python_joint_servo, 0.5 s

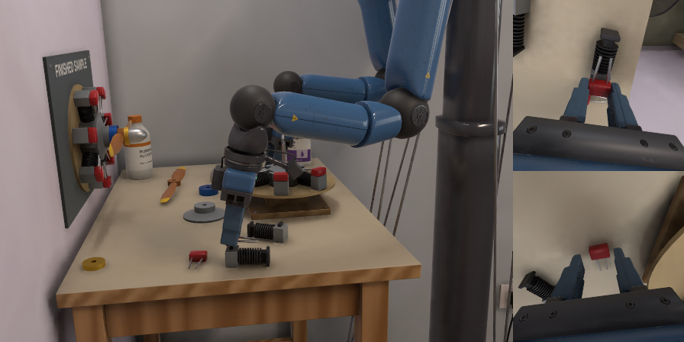R joints -17 -21 121 -2 -87 7, 339 -145 39, 21 3 -98, -16 99 0, 44. L joints 21 4 100 6 -94 -31, 481 341 56, 20 -4 -98, 20 98 0, 30. Torso joints 838. Base. Camera 525 1234 396, -10 -96 -25, -99 11 -4
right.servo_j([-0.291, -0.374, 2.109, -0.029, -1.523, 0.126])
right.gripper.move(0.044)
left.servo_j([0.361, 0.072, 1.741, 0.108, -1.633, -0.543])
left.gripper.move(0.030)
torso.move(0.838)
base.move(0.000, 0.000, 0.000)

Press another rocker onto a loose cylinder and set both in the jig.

right.servo_j([-0.296, -0.361, 2.035, -0.029, -1.464, 0.121])
right.gripper.move(0.004)
left.servo_j([0.367, 0.079, 1.690, 0.119, -1.601, -0.560])
left.gripper.move(0.000)
